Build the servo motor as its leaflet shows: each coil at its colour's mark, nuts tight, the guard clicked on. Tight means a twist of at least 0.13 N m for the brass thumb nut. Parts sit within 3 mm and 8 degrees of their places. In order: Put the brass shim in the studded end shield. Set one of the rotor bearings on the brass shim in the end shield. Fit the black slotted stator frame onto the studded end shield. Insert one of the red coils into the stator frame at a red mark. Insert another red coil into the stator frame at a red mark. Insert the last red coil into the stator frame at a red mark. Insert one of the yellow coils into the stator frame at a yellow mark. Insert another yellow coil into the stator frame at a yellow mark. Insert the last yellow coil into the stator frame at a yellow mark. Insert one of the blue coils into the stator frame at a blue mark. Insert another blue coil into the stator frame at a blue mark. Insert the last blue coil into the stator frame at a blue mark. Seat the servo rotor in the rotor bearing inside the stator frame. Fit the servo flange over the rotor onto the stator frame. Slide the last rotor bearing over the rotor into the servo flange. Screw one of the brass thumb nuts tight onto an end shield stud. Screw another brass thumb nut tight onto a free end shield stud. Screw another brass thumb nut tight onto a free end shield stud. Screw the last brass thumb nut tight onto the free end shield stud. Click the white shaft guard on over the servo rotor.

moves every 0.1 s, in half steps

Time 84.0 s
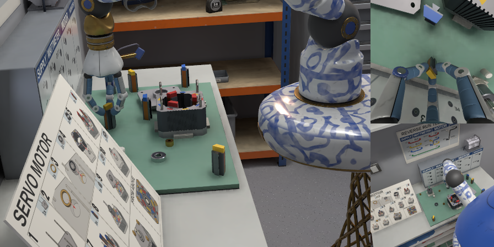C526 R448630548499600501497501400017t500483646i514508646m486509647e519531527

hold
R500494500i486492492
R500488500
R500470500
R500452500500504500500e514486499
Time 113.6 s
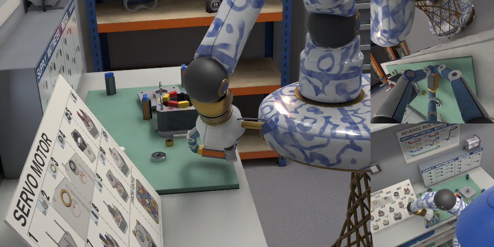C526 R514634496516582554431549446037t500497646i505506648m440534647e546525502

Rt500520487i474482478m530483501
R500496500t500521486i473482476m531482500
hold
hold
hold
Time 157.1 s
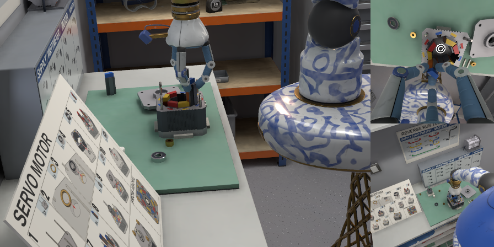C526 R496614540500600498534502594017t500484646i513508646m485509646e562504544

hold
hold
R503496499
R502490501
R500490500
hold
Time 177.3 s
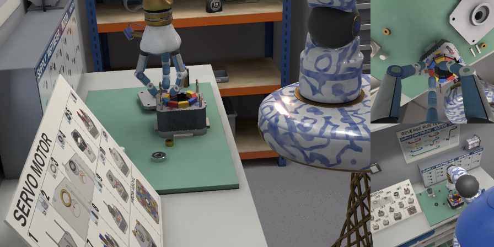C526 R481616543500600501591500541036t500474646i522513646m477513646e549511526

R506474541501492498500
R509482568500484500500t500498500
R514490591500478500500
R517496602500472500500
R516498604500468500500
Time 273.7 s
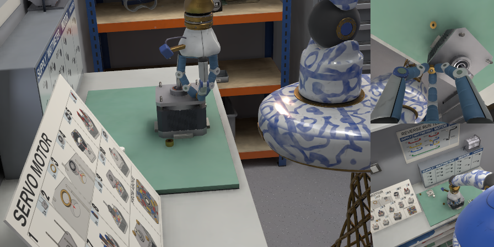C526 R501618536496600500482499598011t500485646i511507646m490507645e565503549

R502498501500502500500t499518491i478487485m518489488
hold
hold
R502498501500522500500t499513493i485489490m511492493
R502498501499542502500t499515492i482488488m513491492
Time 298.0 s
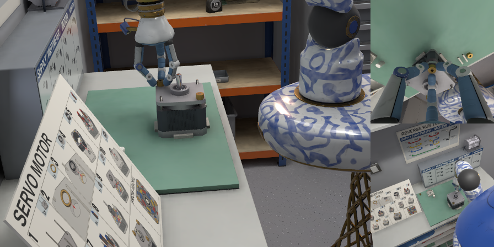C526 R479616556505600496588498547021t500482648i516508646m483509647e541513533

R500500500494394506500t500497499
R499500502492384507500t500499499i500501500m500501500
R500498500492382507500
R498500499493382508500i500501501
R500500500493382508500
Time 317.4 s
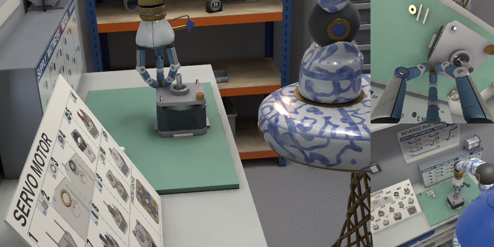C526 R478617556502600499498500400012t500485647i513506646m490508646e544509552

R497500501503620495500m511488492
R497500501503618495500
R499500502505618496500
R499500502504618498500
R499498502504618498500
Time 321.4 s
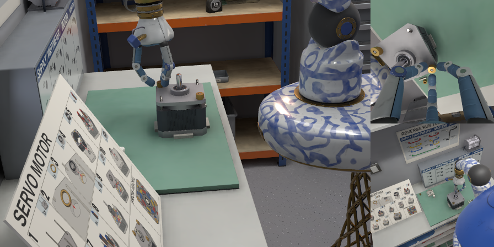C526 R478617556505600495432507573023t500480646i516510647m483510646e542510545

R500500500492382507500
R500500500494382506500
R500500500494382506500
R501500498493382505500
R500500500492382507500
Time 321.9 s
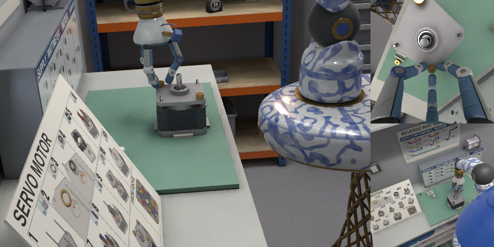C526 R478617556506600496404504472023t500480646i516510647m483510646e542510549

R500500500492382507500
R501500498494382506500
R501498498494382506500
R500498500492382507500
R502500501492382507500
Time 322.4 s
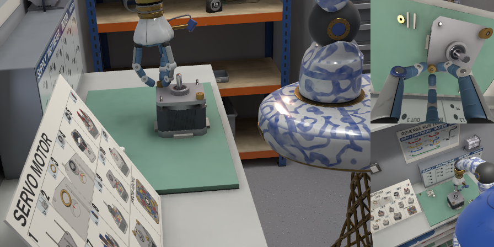C526 R478617556505600496471497404023t500480646i516510647m483510646e543509553

R502500501494382506500
R500500500494382506500e503500506
R500500500493384508500
R500502500494396506500
R502502501495416504500
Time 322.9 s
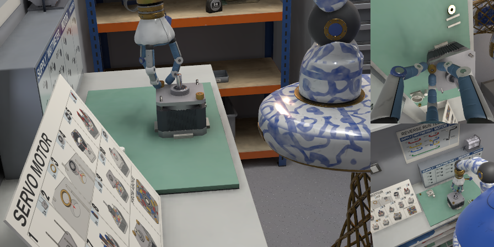C526 R478617556504600496575494434023t500480646i516510647m483510646e543509556

R500502500496450502500
hold
hold
hold
R501500498503504502500t500505500i496497500m504498500
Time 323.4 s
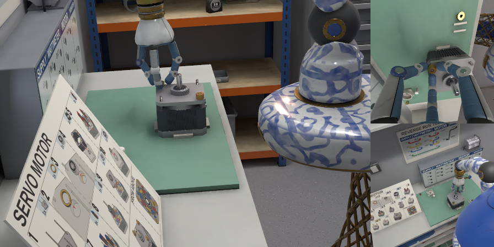C526 R478617556504600495583494445023t500480646i516510647m483510646e543510557

R503500499504508505500
R503500499504508505500i496497500m504498500
R503500499505512503500t500499500i495497500m504497500
R501500498503530502500i499500500m504497500
R499500497503552499500t500503498i497498498m502498498
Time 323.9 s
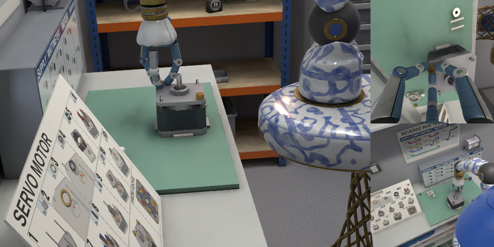C526 R479617556501600499571499430016t500482647i513507647m488507647e545509555

R498500499502580497500t500509497i492496495m506496496
R497500501502602497500t500513495i487493492m511493493
R498498499504612498500i486493492m511492493
R498498499505614496500t500511495i486492492
R498500499505616496500
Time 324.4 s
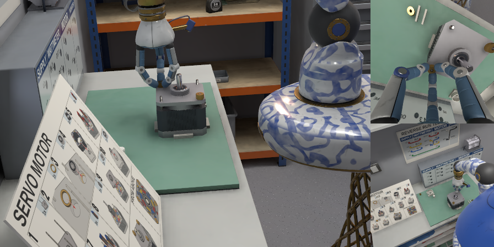C526 R478618556503600500483500401012t500485647i512506646m489507646e544509553

R497500501504616498500
R497498501504616498500
R499498502502616497500
R499498502502614497500
R499498502504610498500
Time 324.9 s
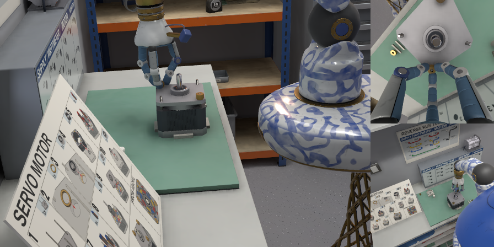C526 R478618556504600498405503468012t500484647i512506646m489507646e543510550

R499498502504592498500
R500498500502566497500
R500498500501536498500i487494493m509491494
hold
hold
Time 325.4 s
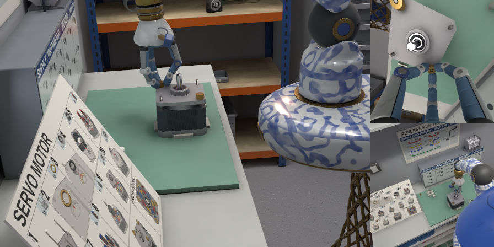C526 R478618556504600498400504509012t500484647i512506646m489507646e542510548

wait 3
R500496500
hold
hold
R500498500500504500500t500514493i484492491m512490492
R500498500500508500500t500518490i479489486m517487488
R499498502500510500500t500519490
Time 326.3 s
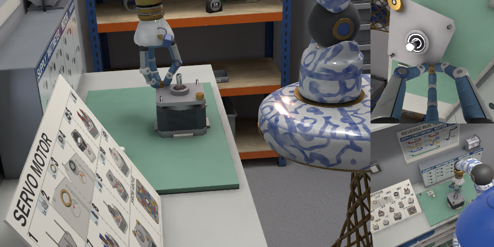C526 R478618556504600497401504512012t500485647i512506646m489507645e543510548

R499498502500512500500t500519489m518486487e499500490
R499498502501526498500i479489486
R499498502503544499500m517487488
R501498503503568499500
R501498503502586497500
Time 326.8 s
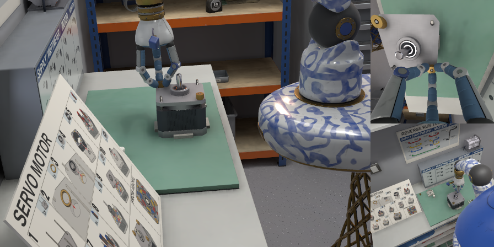C526 R478618556504600497414505551011t500485646i512506646m489507645e542510546

R501498503502578497500
R501498503503562499500
R502498501503560499500
R503498502501566498500
R503498502501570498500i478490486m516486488
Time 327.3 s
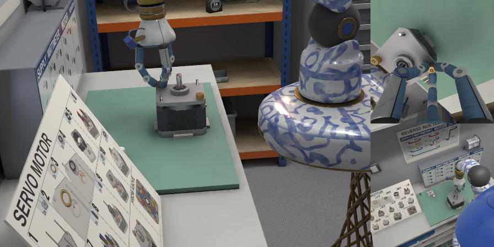C526 R479618557503600496455505589012t500485646i512505646m490507645e543510544

R502498501501566498500
R502498501501542498500
hold
Rt501519490m515484488
hold
R502498501500504500500
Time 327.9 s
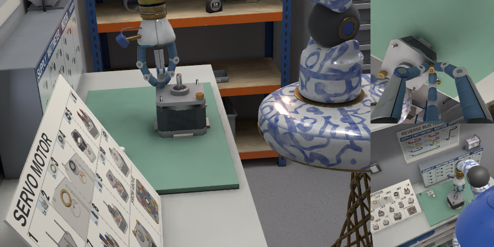C526 R479618557502600495485505599012t500485646i513505646m490507645e543510543

R502498501501524498500
R502498501501540498500
R502498501503532499500t501519489i476492485m514484488
hold
R500498500500502500500
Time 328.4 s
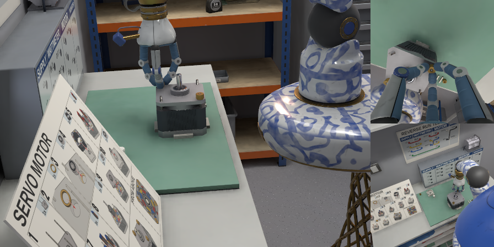C526 R479618557502600496506504600012t500484646i513504646m490507645e543510542

hold
hold
R502498501501524498500
R503498499501542498500
R502498501500532500500t501520489i475493486m513483489
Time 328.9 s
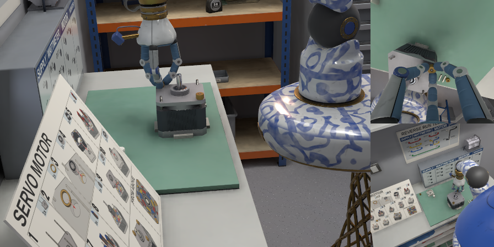C526 R479618557502600496521504598012t500484646i513504646m491507645e543510541

hold
R502498501500504500500t501520489i475494486m512481489
hold
R503498499t501520489i477493486m513480487
R503498499501504498500t501520489i480490487
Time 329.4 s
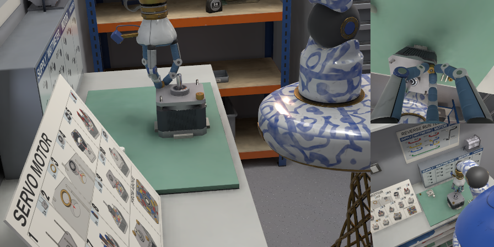C526 R479618557501600496526504596011t500484646i510507646m490508646e544510541

R503498499501522498500
R503498499501540498500
R504498498500532500500t501520489i480490487m512479487
hold
hold
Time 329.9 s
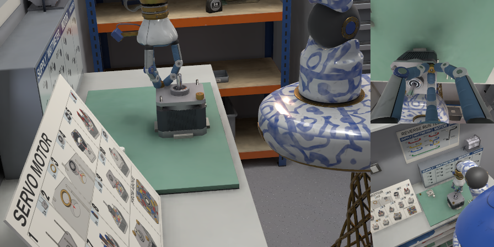C526 R479617557500600496546503589012t500484646i512506646m488503646e544510540

Rt501520489i477491486m515485488
R502498501501504498500t501519489m517494491
R506500501501524498500t501517490i479488485m516505494
R508500502501540498500t501516490i479487485m515505494
R508500502501530498500t501516491
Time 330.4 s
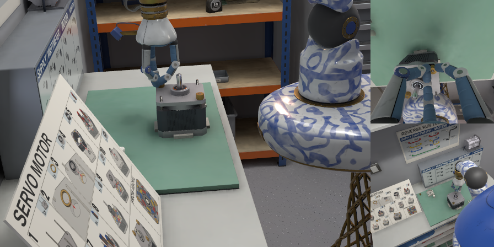C526 R478617556500600496559503581010t500487645i512507646m492491640e544510539

hold
Ri477490485
Rt500515491
Rt500512494i482492490m510499495
R503500502499496495500t500504498i494497497m504501499
R502500504496490491500t500499500i501500500m500501500
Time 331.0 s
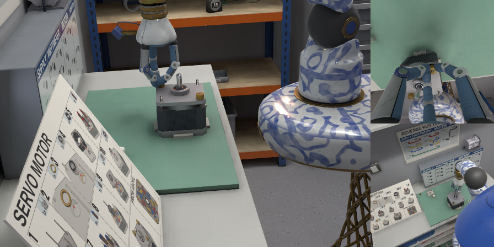C526 R478617556500600496563503578010t500487646i512506646m492491640e543510539

Ri501501500m499501500
Rt500499499i502501500m499502500
R502500501t500499499i502502499m498502500
Rt500495499i505504499m494507502
Rt500493500i505504500m491512505
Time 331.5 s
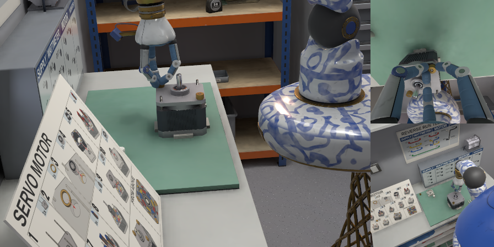C526 R479617556504600495559502580017t500482645i516508646m488493640e542511539

R500500500t500493501m488514506
Rt500497501m494514505
R500500500498496499500
R498496499497476498500m501506501
R497494501492452498500
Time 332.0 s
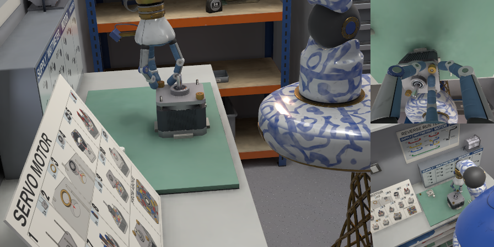C526 R479617556505600494553502585030t500476646i519511646m480510646e541511539

R497496501492422502500
R500500500490398506500
R500500500491388508500
R499498502491388508500
R500498500491386508500
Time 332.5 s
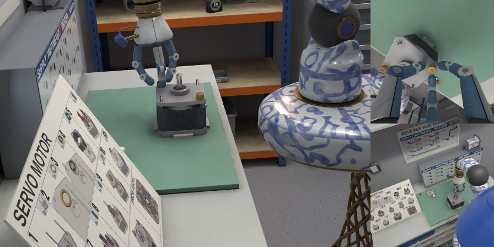C526 R478617556508599493467509594030t500477646i519511646m480511646e540511544

R500500500491390508500
R500502500493410508500
R500504500496436507500
R501502498500466504500
R500500500501488503500
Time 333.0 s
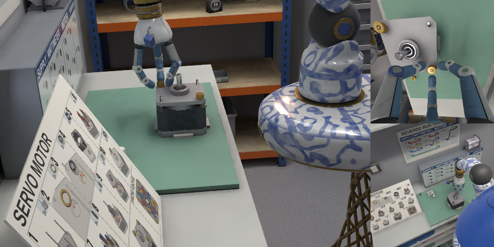C526 R478617556507600494413509549030t500477646i519511646m480511646e541510547

R500500500500498500500
hold
Rt500502500i498499500m502499500
R500500500502502501500t500505500i496498500m504498500
R500500500503504502500
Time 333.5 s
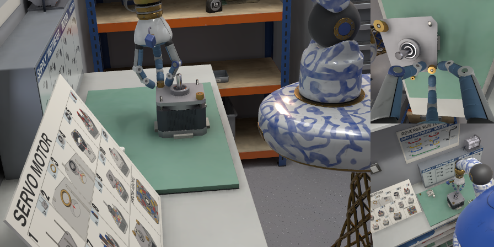C526 R478617556506600494413508548027t500478646i518510646m482511646e541510547

R500500500504504505500t500505500i496498500m504498500
R499500502502504504500t500505500i496498500m504498500
R499500502502506501500t500505500i496498500m504498500
R499500502502510501500t500499500i496498500m504498500
R499500502502512501500t500499499i496498500m504498500
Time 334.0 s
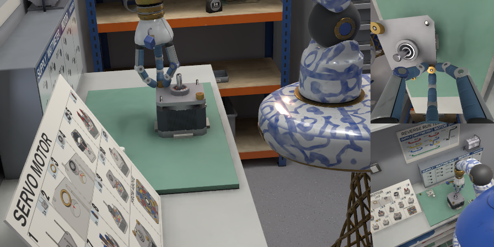C526 R478617556504600497416505553016t500483647i513508647m487508646e542510546

R501500503500512500500i501500500m504497500
R501500503501514498500t500502499i499499499m500499499
R502500501501514498500t500509496i490494494m508495495
R501500498500508500500t500515494i482490490m513492491
Ri483490490m514491491
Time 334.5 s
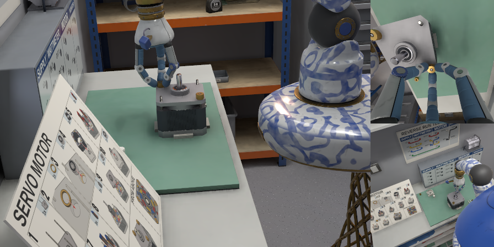C526 R478618557504600497422505562013t500483646i512507646m490507646e542510546

R500498500
hold
R500498500500504500500t500516492i481488487m515489489
R500498500500524500500t500517491i479487486m517488488
R500498500503540499500t500516492i481488488m515489490
R500498500503530499500t500514493i484489489m513490491
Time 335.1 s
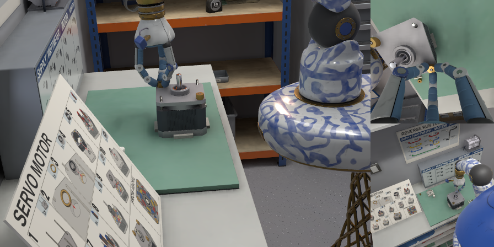C526 R478618557504600496429505571011t500483646i511506646m491507645e543510546

R502498501500512500500m512489491
Ri483491489m512487491
Rt500515493i482491489
R500498500500504500500
R502498501501524498500t500517491i479490487m514485489
